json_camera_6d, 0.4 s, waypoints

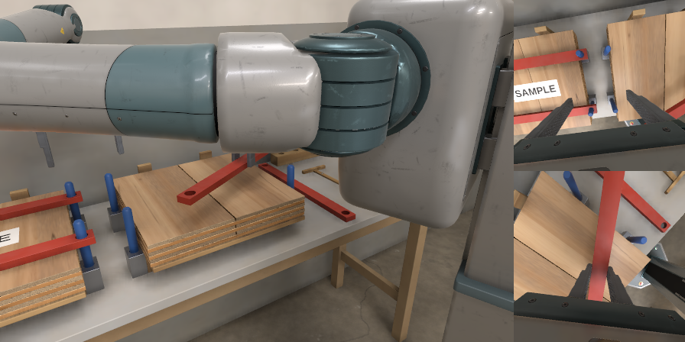R -35 -28 922, 3 92 39, 87 17 -47, 36. L -370 -37 768, 3 92 39, 86 -22 46, 128. Base. Camera 524, -2 -92 -39
{"right": {"position": [-0.035, -0.028, 0.922], "rotation": [0.499, -0.356, 0.790, 0.866, 0.174, -0.468], "gripper": 0.036}, "left": {"position": [-0.370, -0.037, 0.768], "rotation": [-0.510, -0.324, 0.797, 0.860, -0.220, 0.461], "gripper": 0.128}, "base": [0.000, 0.000, 0.000]}

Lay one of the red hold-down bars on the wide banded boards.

{"right": {"position": [-0.094, 0.008, 0.843], "rotation": [0.855, -0.224, 0.467, 0.517, 0.319, -0.794], "gripper": 0.000}, "left": {"position": [-0.370, -0.037, 0.768], "rotation": [-0.510, -0.323, 0.797, 0.860, -0.220, 0.461], "gripper": 0.128}, "base": [0.000, 0.000, 0.001]}
